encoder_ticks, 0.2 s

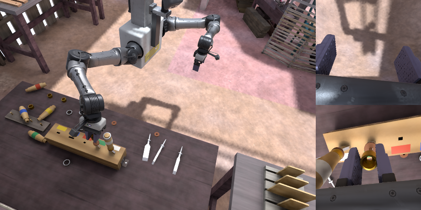R joints 27 119 -32 74 100 -83 -130, 262 -811 193, 6 -33 -94, -98 -18 0, 25. L joints 104 18 -85 103 105 -96 86, 449 2 108, 0 0 -100, 0 -100 0, 94. Torso joints 92. Base. Camera 678 -1064 983, -26 56 -79, 87 49 6
2360,3405,1680,2888,3189,1105,567,25,3229,2256,1077,3216,3241,959,3023,94,92,0,0,2048

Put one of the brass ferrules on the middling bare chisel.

2367,3402,1668,2896,3185,1112,572,0,3229,2256,1077,3216,3241,959,3023,94,92,0,0,2048
